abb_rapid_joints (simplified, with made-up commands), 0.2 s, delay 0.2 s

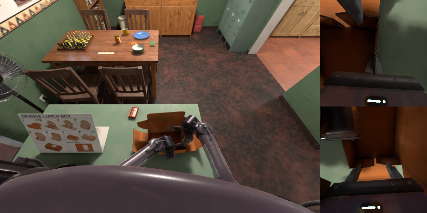R joints 3 4 -16 82 -39 -83 -49, 417 -112 81, -1 -1 -100, 98 22 -1, 75. L joints 0 4 -41 75 -20 -62 -18, 326 -41 17, 3 -18 -98, -98 -21 1, 3. Torso joints 931. Base. Camera 120 9 851, 56 7 -82, 13 -99 0
T_ROB_R: MoveAbsJ [2.9,4.1,-15.6,81.6,-38.8,-82.5,-48.8], v10, fine, tool0;
T_ROB_R: g_MoveTo 75.0;
T_ROB_L: MoveAbsJ [-0.3,3.6,-41.3,74.7,-19.9,-62.3,-17.6], v10, fine, tool0;
T_ROB_L: g_MoveTo 2.7;
Set_torso [931.0];
Set_base [0.0,0.0,0.0];

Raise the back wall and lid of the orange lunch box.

T_ROB_R: MoveAbsJ [3.4,5.4,-17.1,80.3,-37.8,-80.1,-48.6], v30, fine, tool0;
T_ROB_R: g_MoveTo 73.6;
T_ROB_L: MoveAbsJ [-0.3,3.5,-41.1,74.6,-20.0,-62.4,-17.6], v10, fine, tool0;
T_ROB_L: g_MoveTo 23.7;
